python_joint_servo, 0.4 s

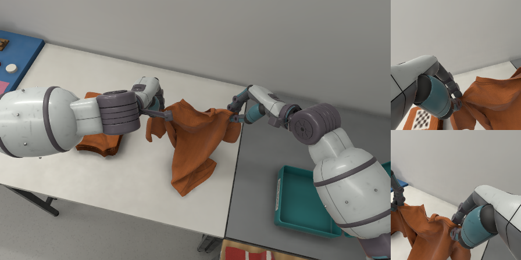R joints -21 101 72 105 111 -52 27, 734 -378 262, 3 53 -85, 99 8 9, 0, tips 21 52 151, 31 67 154, 6 66 153. L joints 142 21 -86 104 65 -81 89, 757 -156 253, 9 -21 -97, -100 1 -9, 0, tips 22 -52 151, 30 -70 154, 6 -66 151. Torso joints 271. Base. Camera 295 -201 986, 47 -8 -88, -3 -100 7
right.servo_j([-0.366, 1.756, 1.253, 1.828, 1.942, -0.899, 0.473])
right.gripper.move(0.000)
right.move_thumb(0.021, 0.052, 0.151)
right.move_index(0.031, 0.067, 0.154)
right.move_middle(0.006, 0.066, 0.153)
left.servo_j([2.473, 0.358, -1.496, 1.808, 1.129, -1.407, 1.553])
left.gripper.move(0.000)
left.move_thumb(0.022, -0.052, 0.151)
left.move_index(0.030, -0.070, 0.154)
left.move_middle(0.006, -0.066, 0.151)
torso.move(0.271)
base.move(0.000, 0.000, 0.000)

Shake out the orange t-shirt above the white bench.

right.servo_j([-0.259, 1.730, 1.285, 1.886, 1.879, -0.979, 0.610])
right.move_thumb(0.025, 0.071, 0.144)
right.move_index(0.029, 0.052, 0.147)
right.move_middle(0.007, 0.061, 0.150)
left.servo_j([2.510, 0.408, -1.412, 1.832, 1.197, -1.377, 1.477])
left.move_thumb(0.024, -0.070, 0.143)
left.move_index(0.029, -0.054, 0.148)
left.move_middle(0.006, -0.065, 0.151)
